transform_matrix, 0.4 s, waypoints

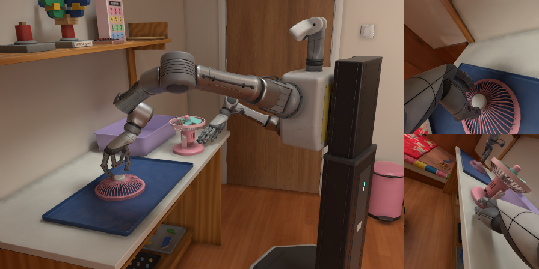R 573 -41 0, 1 5 -100, 10 99 5, 39, tips 30 105 101, 29 155 104, 5 166 110, -19 157 105. L 508 618 84, 0 0 -100, -15 -99 0, 47, tips 13 -19 134, 26 -82 136, 7 -83 135, -11 -43 71. Base. Camera -539 1296 594, 64 -70 -30, -74 -67 -3
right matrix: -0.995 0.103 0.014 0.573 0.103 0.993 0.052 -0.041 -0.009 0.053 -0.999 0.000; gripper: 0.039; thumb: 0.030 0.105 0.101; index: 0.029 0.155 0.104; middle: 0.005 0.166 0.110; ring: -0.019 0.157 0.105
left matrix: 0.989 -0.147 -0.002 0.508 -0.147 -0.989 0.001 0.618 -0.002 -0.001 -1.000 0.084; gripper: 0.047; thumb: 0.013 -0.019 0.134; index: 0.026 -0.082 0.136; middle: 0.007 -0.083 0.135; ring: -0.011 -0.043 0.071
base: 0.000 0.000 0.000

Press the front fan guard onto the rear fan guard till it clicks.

right matrix: -0.995 0.103 0.001 0.573 0.103 0.995 0.002 -0.041 0.000 0.002 -1.000 -0.006; gripper: 0.024; thumb: 0.030 0.104 0.101; middle: 0.004 0.156 0.119; ring: -0.019 0.156 0.106
left matrix: 0.989 -0.147 -0.003 0.508 -0.147 -0.989 0.001 0.615 -0.003 0.000 -1.000 0.063; thumb: 0.014 -0.019 0.134; middle: 0.007 -0.084 0.135; ring: -0.011 -0.043 0.072
